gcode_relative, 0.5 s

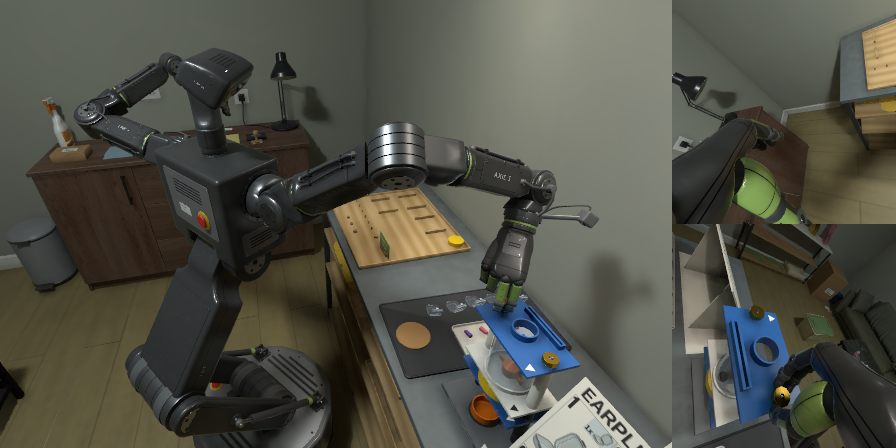R 198 -660 275, 1 3 -100, -98 -21 -1, 19, tips 14 29 124, 24 63 125, 6 64 126, -10 43 56, -22 42 51. L 312 482 386, 0 0 -100, -100 0 0, 96, tips 15 12 123, 21 -106 124, 4 -106 125, -13 -107 122, -28 -104 102. Base. Camera -415 -793 815, 61 57 -55, 67 -74 -3

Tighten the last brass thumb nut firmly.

T1 G91 G1 X-0.4 Y1.2 Z0.0 A-0.6 B-1.2 C36.1 S33.1
T1 M100 (thumb) 0.3 -6.8 0.2
T1 M100 (index) 0.2 7.7 0.0
T1 M100 (middle) -0.5 6.1 -1.0
T1 M100 (ring) 0.5 -1.6 7.2
T1 M100 (little) 0.6 -2.0 5.0
T2 G91 G1 X0.3 Y0.8 Z-0.4
